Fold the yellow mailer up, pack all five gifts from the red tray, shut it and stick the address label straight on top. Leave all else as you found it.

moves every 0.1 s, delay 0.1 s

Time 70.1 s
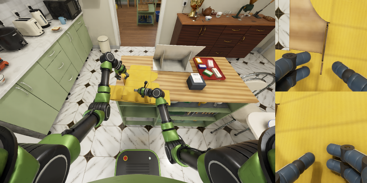C554 R497681382471576558594534502016t500483646i512516646m488514645e546657266 L463661403501598517600500493029t500524646i512477646m488477646e442632313 E500554

L501523507
Rm500537505 L501520504
L500514502
L500508501
hold
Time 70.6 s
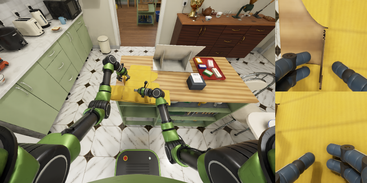C554 R497681382471576558594534502016t500483646i512516646m488514645e546657266 L463670406502598517599500489029t500524646i512477646m488477646e442630314 E500554

hold
hold
Lt500496500i500504500m500504500
Lt500495500
Lt500495500i500504500m500505500
Lt500495500i500504500m500505500
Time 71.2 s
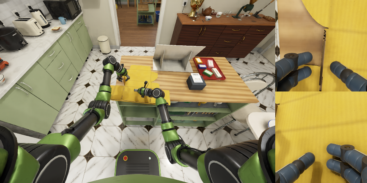C554 R497681382471576558594534502016t500483646i512516646m488514645e546657266 L463671407502598517599500489023t500520646i512480646m488480646e442631314 E500554

Lt500495500i500504500m500505500
Lt500495500i500504500m500505500
Lt500495500i500504500m500505500
Lt500495500i500504500m500505500
Lt500495500i500504500m500505500
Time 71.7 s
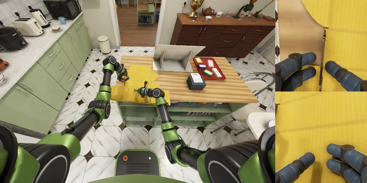C554 R497681382471576558594534502016t500483646i512516646m488514645e546657266 L463671407502598517599500489010t500514646i512485646m488487646e442631314 E500554

Lt500495500i500504500m500505500
Lt500495500i500504500m500505500
Lt500495500i500505500m500505500
Lt500499500i500505500m500500499
Lt500500499i500505500m500500499
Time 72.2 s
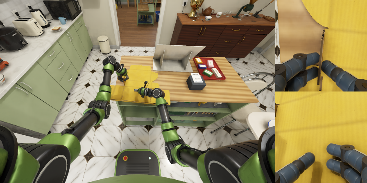C554 R497681382471576558594534502016t500483646i512516646m488514645e546657266 L463671407502598517599500489000t500508646i512491647m488491647e442631314 E500554

Lt500494497i500502499m500505498
Lt500489495i500504497m500508497
L500500499501500500500t500485493i500507496m500511496
L500499493503500500500t500487494i500508496
L499497485506501499500
L499497479508501499500
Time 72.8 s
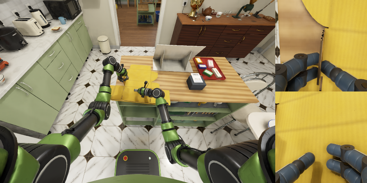C554 R497681382471576558594534502016t500483646i512516646m488514645e546657266 L463671406502598519599500489000t500507645i512491646m488492647e442631313 E500554

Rm500537506 L499499476510500499500
L500501474510498499500
L502504474510496499500
L505507475509491499500
L507511476507486500500
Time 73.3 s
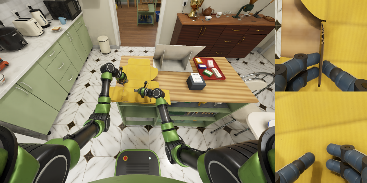C554 R497681382471576558594534502015t500483646i512516646m488513645e547657266 L463670398502594533600500492000t500507645i512491646m488492647e442642300 E500554

L510513479506482500500
L511515482505479500500t500489495m500512495
Rm500538506 L512516486504477500500
L512516489504476500500
L512516492503475500500i500505499m500514494
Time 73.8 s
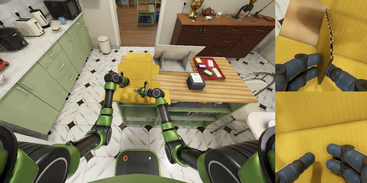C554 R497681382471576558594534502015t500483646i512516646m488513645e546657267 L466673392494591541599500514000t500507645i512493645m488490648e444650286 E500554

L512515495502473500500
L513514498501472500500
L513512501501472500500
L511512501501477500500
L508512501501484500500i500503499m500515493
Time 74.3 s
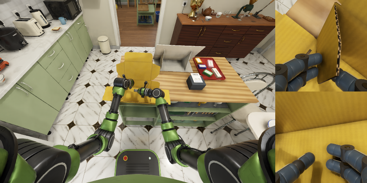C554 R497681382471576558594534502015t500483646i512516646m488513645e546657267 L471677390476589539585500552000t500507645i512493645m488490648e448653280 E500554

L505513500500491500500
L502516499
L501517499
L500519499
L500519499
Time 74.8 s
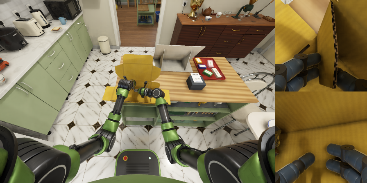C554 R497681382471576558594534502015t500483646i512516646m488513645e546657267 L472680391472589537579500561000t500507645i512492645m488492647e450653280 E500554

L499519500i500506498m500512494
L499519500t500488494i500508497m500510496
hold
L500518500
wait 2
Lt500480490i500514495m500515495
Lt500471481i500521489m500523489
Lt500469479i500523488m500524488
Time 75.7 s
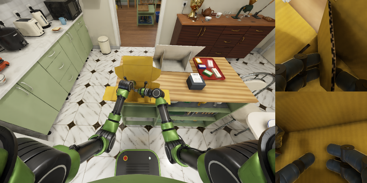C554 R497681383471576558594534502015t500483646i512516646m488514645e546657268 L473682391472588538579499561000t500507645i512492645m488493645e450653280 E500554

Lm500525488
Lt500470480
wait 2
R501500495t500492500i500508500m500547503
R502485490t500483499i500517500m500558498
R507475486t500480499i500520500m500565493
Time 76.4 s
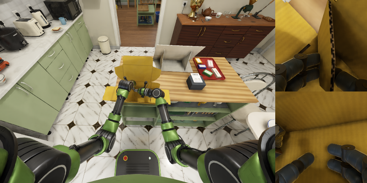C554 R497680383471576558594534502018t500482646i512517646m488515646e547657268 L472682391472588538579499561000t500506644i512492645m488493644e450653280 E500554

R514472485
R525477485496502500500t500492500m500527492
R536482485493505499500m500478503
R553489487487509498500m500464506
R566493488481512496500m500464505
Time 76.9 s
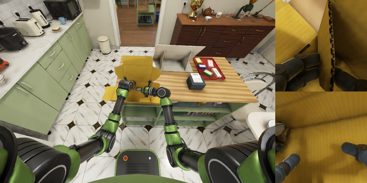C554 R504671376472579555594534499077t500462645i512536647m488574641e548657263 L472682391472588537579500561000t500506644i512492645m488493644e450653279 E500554

R576495491477514496500m500479502
R581496493475515495500
R583496496474515497500
R582497499474514498500
R575498510474513501500
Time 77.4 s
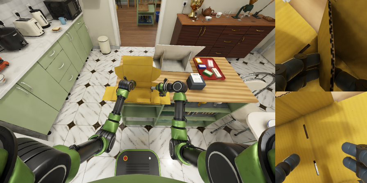C554 R533668371484593534593526474059t500461645i512537646m488538647e552656269 L472682391472588537579500561000t500506644i512492645m488493644e449653279 E500554

R565501523474512503500
R550510542476512507500
R534519555478510508500
R514522557485507507500
R497519549
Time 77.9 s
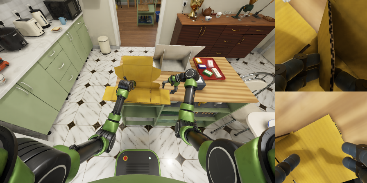C554 R558672383480598501585518450059t500461645i512537646m488538647e562647291 L472682390472588537579500561000t500506644i512492645m488493644e449653279 E500554

R487513532
R482508514
R476504493502499498500
R472502478503498498500
R469501469506496498500
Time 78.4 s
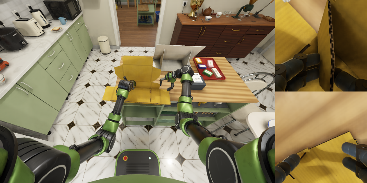C554 R553676391479598498584517448059t500462645i512537646m488538647e562641301 L472682390472588537579500561000t500506644i512492645m488493644e449653279 E500554

R468499468508494499500
R467499471513491499500
R466500477519488498500
R466501486524485496500
R467501494526484494500
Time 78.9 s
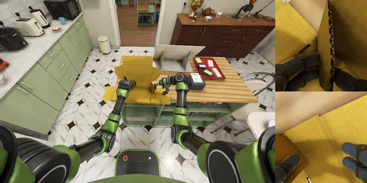C554 R540675379481597513589523461059t500462645i512537646m488538647e556650286 L472682390472588537579500561000t500506644i512492645m488493644e449653279 E500554

R469500503527483492500
R471501509527484490500
R472502516529484490500
R473503521529484491500
R475504527524487494500
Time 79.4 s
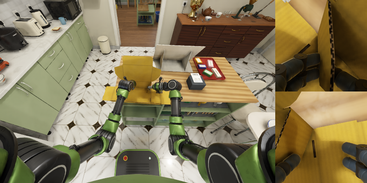C554 R528675382486588545597521491058t500462645i512537646m488538647e551655274 L472682391472588537579500561000t500506644i512492645m488493644e449653279 E500554

R479505530518490497500
R486504524511494499500
R492503514
R497502506
hold
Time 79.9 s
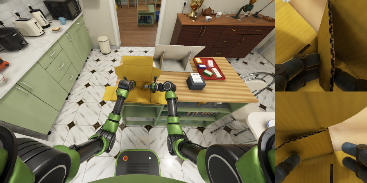C554 R521676391483578560598517506058t500462645i512537646m488538647e550655275 L472682390472588537579500561000t500506644i512492645m488493644e449653279 E500554

hold
hold
hold
R500502502t500499500
R500503503
R500504504
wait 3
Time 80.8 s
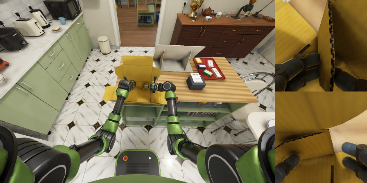C554 R521677392483578561598517506059t500461645i512537646m488538647e550655275 L472682391472588537579500561000t500506644i512492645m488493644e449653279 E500554

R500494487490506501500
R501486473481511502500
R504479463476513505500
R508476461476512507500
R513473462478510510500
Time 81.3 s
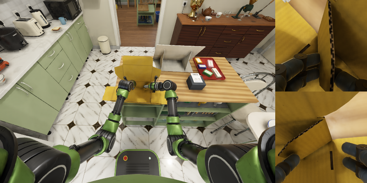C554 R521673385485585550598520495059t500461645i512537646m488537647e549655274 L472682391472588537579500561000t500506644i512492645m488493644e449653279 E500554

R517471463481508513500
R520471460484507517500
R520473453487508520500
R519474439489509523500
R517475427491510526500
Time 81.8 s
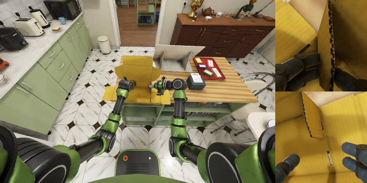C554 R528662368473592530591534477059t500461645i512537646m488537647e552656271 L472682390472588537579500561000t500506644i512492645m488493644e449653279 E500554

R513478426492510527500
R508485434492509527500
R502505454493505523500
R497526475494501519500
R494544491495498514500
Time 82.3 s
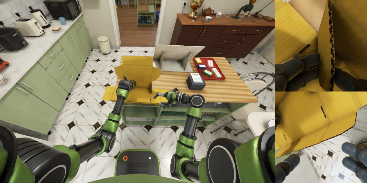C554 R532654341446580526571559461059t500461645i512537646m488537647e550659248 L472682391472588537579500561000t500506644i512492645m488493644e449653280 E500554

R493551502497497509500
R496544515498498505500
R500531526
R503514535
R505502538500499500500
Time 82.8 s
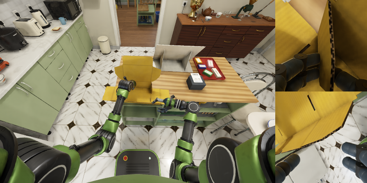C554 R530670342435573521563567460059t500461645i512537646m488537647e549659244 L472682391472588537579500561000t500506644i512492645m488493644e449653280 E500554

R504493538500498500500
R501488538500496500500
R494487537500493500500
R487487536500490500500
R480491532499488499500
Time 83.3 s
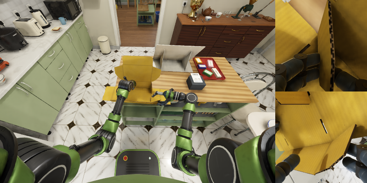C554 R531669355434573519564567462059t500461645i512538647m488537647e554658260 L472682391472588537579500561000t500506644i512492645m488493644e449653279 E500554

R474495529499486498500
R469499524499486497500
R466502519499486496500i500498500
R464506513499488495500
R463510508499491496500
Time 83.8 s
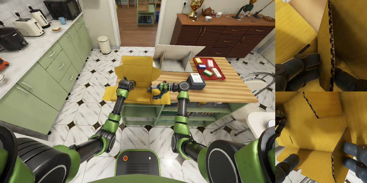C554 R522666366434575506571565473060t500461645i512538647m488538647e555654277 L472682391472588537579500561000t500506644i512492645m488493644e449653279 E500554

R464513501499494497500
R466514495i500501500m500498500
R476511494
R487507496
Rm500498499
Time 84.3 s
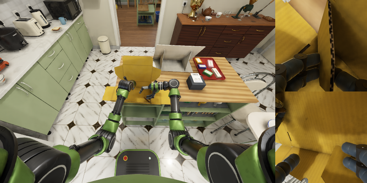C554 R507670366437578498577561481059t500461645i512537647m488538647e552653280 L472682391472588537579500561000t500506644i512492645m488493644e450653279 E500554

hold
hold
hold
hold
hold
Rm500500501
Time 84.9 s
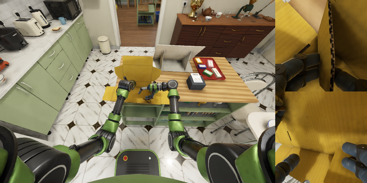C554 R506671366437578498577561481059t500461645i512538647m488536646e551653279 L472682391472588537579500561000t500506644i512492645m488493644e449653279 E500554

R499500501
Rm500501501
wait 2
R499485502500501500500
R500468502500502500500
R506454498503505501500
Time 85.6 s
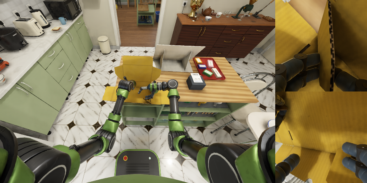C554 R506669366437578498577561480059t500461645i512538647m488537647e551653279 L472682391472588537579500561000t500506644i512492645m488493644e449653279 E500554

R513452492505510502500
R523464484507514504500
R533479476508517506500m500500499
R546493467509520509500
R557500459509522512500
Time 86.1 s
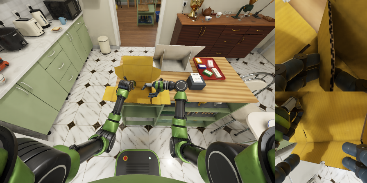C554 R514654360435574515570566474059t500461645i512538647m488537647e553656271 L472682391472588537579500561000t500506644i512492645m488493644e450653279 E500554

R565503455510523514500
R568505454510522514500
R566510459510518514500
R562519465510515512500
R559535473510512511500
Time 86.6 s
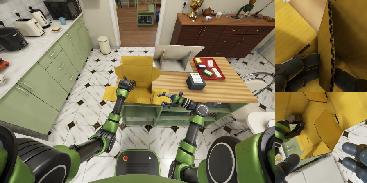C554 R537654345431559542549580467059t500461645i512538647m488537646e547659242 L472682391472588537579500561000t500506644i512492645m488493644e449653280 E500554

R555551479510509510500
R544561488508507508500
R529563496507506507500
R513555505505505505500
R502543514504505504500
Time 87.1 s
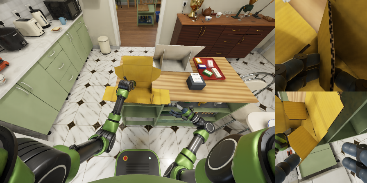C554 R558674337431542559532591473059t500461645i512538647m488537646e541658239 L472682391472588537579500561000t500506644i512492645m488493644e449653280 E500554

R493527526503507503500
R489514536502509503500
R487506543502510502500
R488502546502509502500
R489499546501508501500
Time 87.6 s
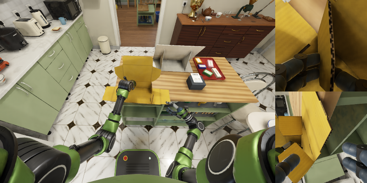C554 R555683349435536567525593474059t500461645i512538647m488537646e544658241 L472682391472588537579500561000t500506644i512492645m488493644e449653280 E500554

R490497542501507501500
R492494532
R495491521
hold
hold
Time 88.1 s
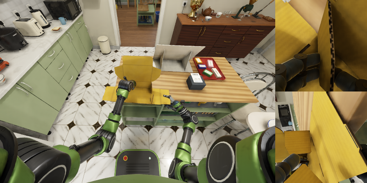C554 R552680362440534572522594474059t500461645i512538647m488537646e548659244 L472682391472588537579500561000t500506644i512492645m488493644e449653279 E500554

hold
Ri500499500
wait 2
R500491503500498500500
R500482505499496500500
R500478514499492499500
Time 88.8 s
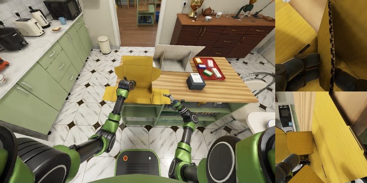C554 R552679363440534572522594474059t500461645i512538647m488537646e548659245 L472682391472588537579500561000t500506644i512492645m488493644e449653280 E500554

R501479522498487498500m500499501
R504475525497481497500
R507470522495477495500
R505463516495477494500m500496500
R500459513495480493500
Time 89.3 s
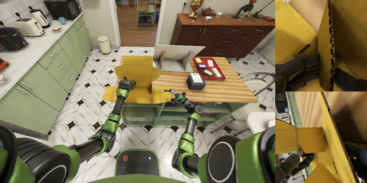C554 R552669369428538558530593477061t500461645i512537647m488540647e555658258 L472682391472588537579500561000t500506644i512492645m488493644e449653279 E500554

R490459513495484493500m500495499
R480462515496488494500m500495499
R469467515497492495500m500495499
R462472512498495496500
R458479509498496497500m500496500
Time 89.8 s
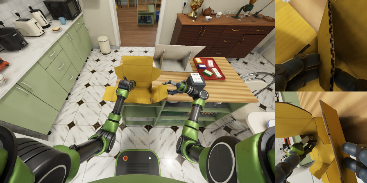C554 R548654373421547539543588479059t500461645i512537647m488538646e562655272 L472682391472588537579500561000t500506644i512492645m488493644e449653279 E500554

R458485507498497497500
R459490506498496497500
R461493505499496496500
R463496505498496496500m500500501
R464497505498496496500
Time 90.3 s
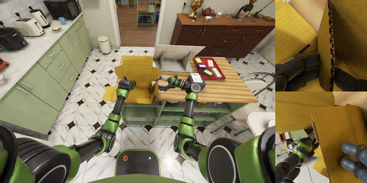C554 R531647376422553533548585479058t500461645i512537647m488534646e558654274 L472682391472588537579500561000t500506644i512492645m488493644e449653279 E500554

R464499505498496495500m500501500
R464501504498496495500m500501500
R464505504498496494500m500501500
R464510504498496494500
R466514504498496494500
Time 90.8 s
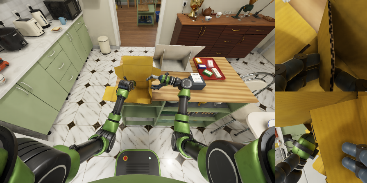C554 R517647377424559527556581480059t500461645i512537647m488537647e555654277 L472682391472588537579500561000t500506644i512492645m488493644e449653279 E500554

R469518504498496494500
R474525504498497495500
R480529503498498495500m500499500
R487524502
Rm500502500
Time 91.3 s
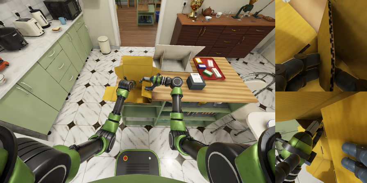C554 R506654378428566522563575481058t500461645i512537646m488535646e552653280 L472682391472588537579500561000t500506644i512492645m488493644e449653279 E500554

Ri500502500m500503500
Ri500503501m500504501
Ri500504501m500505501
Rm500506501
R500503502500500501500i500505501m500507501
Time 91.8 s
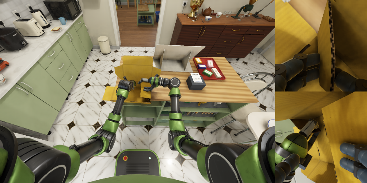C554 R504656378429567522565574481056t500461645i512534646m488534646e551653280 L472682391472588537579500561000t500506644i512492645m488493644e449653280 E500554

R506493501502500503500i500506501
R514483501505501505500m500508501
R522479500507502507500i500506501m500508501
R527480499509504508500i500503500
R531488498510504511500i500499500
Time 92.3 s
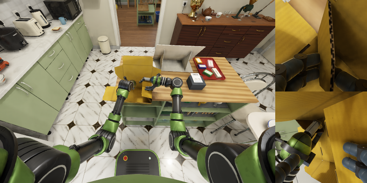C554 R508652378427564525562577484060t500461645i512540647m488538647e553653279 L472682391472588537579500561000t500506644i512492645m488493644e450653279 E500554

R534496497510505514500i500497499
R535505497509505516500m500503500
R535511496508506517500m500502500
R530519496506506514500i500499500m500501500
R524525495504507510500
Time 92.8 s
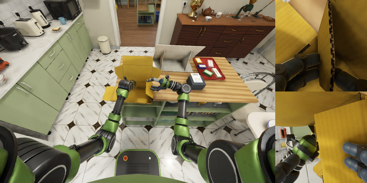C554 R520650376419546537546588491061t500461645i512538646m488540647e555655272 L472682391472588537579500561000t500506644i512492645m488493644e449653279 E500554

R513530493501510504500m500499500
R504531491499513500500
R499523492498512499500
R498514496
hold
